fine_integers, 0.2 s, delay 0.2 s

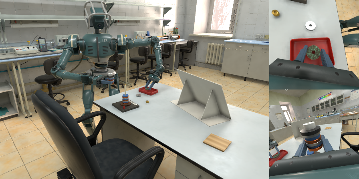R 554 106 208, 42 91 0, 91 -42 0, 45. L 271 428 44, 23 -57 -79, -92 -39 1, 45. Base. Camera 1824 99 618, -93 12 -35, 13 99 0
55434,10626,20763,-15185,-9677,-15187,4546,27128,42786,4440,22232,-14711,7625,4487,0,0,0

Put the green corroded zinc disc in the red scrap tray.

55423,10633,20865,-15162,-9669,-15206,3562,27033,42881,2039,22266,-14722,7616,3530,-5,13,1
